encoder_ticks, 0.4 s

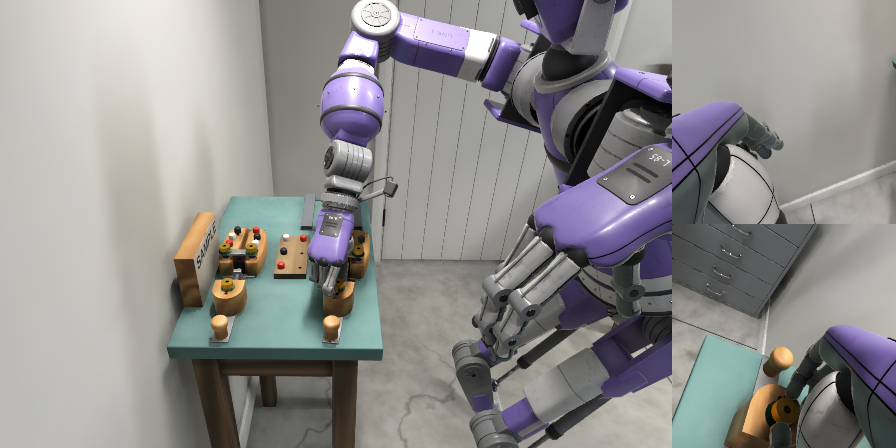R joints 137 16 -131 108 -112 17 -143, 444 66 47, 0 -1 -100, 31 95 -1, 13, tips 18 27 106, 17 66 107, 6 44 74, -10 40 66. L joints 130 120 -55 129 101 -92 21, 269 441 332, -1 0 -100, -98 -18 0, 96, tips 15 12 123, 21 -106 124, 4 -106 125, -13 -107 122. Torso joints 373. Base. Camera 438 709 573, 1 -85 -52, -100 -1 0
3606,2230,554,3282,770,2238,420,13,18,27,106,17,66,107,6,44,74,-10,40,66,3529,3414,1421,3515,3200,1003,2287,96,15,12,123,21,-106,124,4,-106,125,-13,-107,122,373,0,0,2048

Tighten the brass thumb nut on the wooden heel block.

3591,2243,571,3286,744,2261,449,8,17,28,107,19,60,108,6,44,74,-10,40,66,3529,3414,1421,3515,3200,1003,2287,96,15,12,123,21,-106,124,4,-106,125,-13,-107,122,373,0,0,2048
